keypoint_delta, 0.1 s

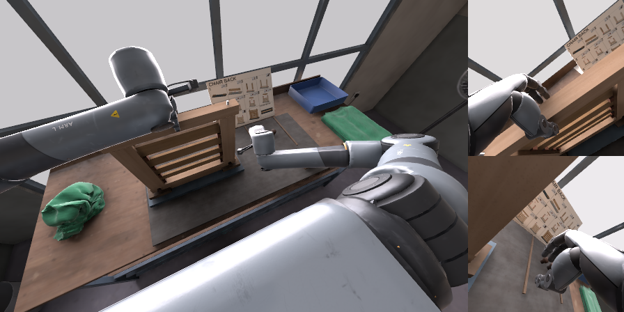R 106 574 482, 20 96 21, -15 -19 97, 38, tips 17 20 123, 26 75 124, 6 75 124, -13 40 66. L -189 338 377, 2 100 1, 39 0 -92, 53, tips 17 -12 124, 27 -81 125, 6 -81 125, -16 -80 121. Base. Head -24 55. Camera 741, 0 82 57, 100 0 0

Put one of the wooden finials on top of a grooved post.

R531505558486503481487507493t500497500i500502500m500502500r500500501 L500475499502500496498500505t500501500i500498500m500498500r500498500
